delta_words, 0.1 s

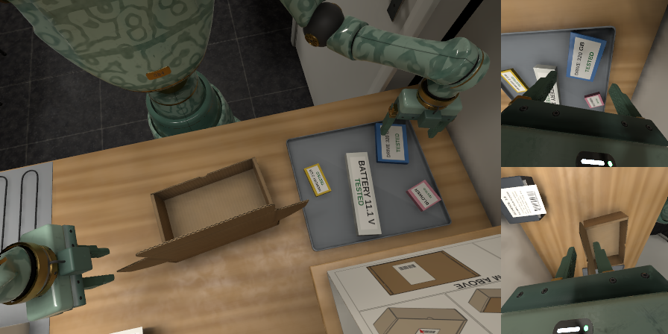R -273 509 13, 17 98 7, -33 -1 95, 33. L 333 675 320, -1 99 -12, 100 -1 -10, 98. Base. Camera 1578, -6 94 33, 100 6 0

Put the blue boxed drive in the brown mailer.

R right 0 L left 1 down 2 close 3
